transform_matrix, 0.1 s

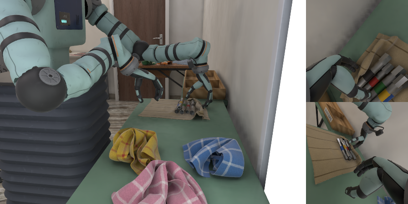R 357 -44 82, 8 3 -100, 91 41 9, 39, tips 12 14 104, 18 65 105, 4 65 105. L 520 114 30, -49 3 -87, -87 6 49, 59, tips 12 -3 105, 18 -75 105, 3 -75 105. Base. Camera 482 -786 297, -14 95 -29, 99 14 -1
right matrix: -0.407 0.910 0.081 0.357 0.914 0.405 0.035 -0.044 -0.001 0.088 -0.996 0.082; gripper: 0.039; thumb: 0.012 0.014 0.104; index: 0.018 0.065 0.105; middle: 0.004 0.065 0.105
left matrix: -0.062 -0.869 -0.490 0.520 -0.998 0.056 0.028 0.114 0.003 0.491 -0.871 0.030; gripper: 0.059; thumb: 0.012 -0.003 0.105; index: 0.018 -0.075 0.105; middle: 0.003 -0.075 0.105
base: 0.000 0.000 0.000

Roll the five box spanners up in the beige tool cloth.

right matrix: -0.407 0.910 0.081 0.357 0.914 0.405 0.035 -0.044 -0.002 0.089 -0.996 0.082; thumb: 0.012 0.013 0.104; index: 0.018 0.066 0.105
left matrix: -0.063 -0.890 -0.452 0.528 -0.998 0.057 0.026 0.115 0.002 0.453 -0.892 0.028; gripper: 0.060; middle: 0.003 -0.076 0.105
